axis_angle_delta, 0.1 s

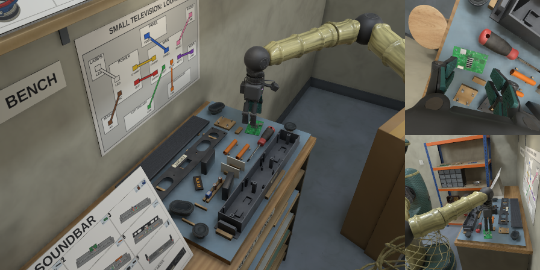R 662 -422 86, -1 1 -100, 18 98 1, 72. Base. Camera 631 727 897, 15 -77 -62, -98 -18 -1

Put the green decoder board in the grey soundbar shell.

position: -0.2 -0.1 -0.3; rotation: -0.87 -0.49 -0.02 0.3
base: 0.0 0.0 0.0
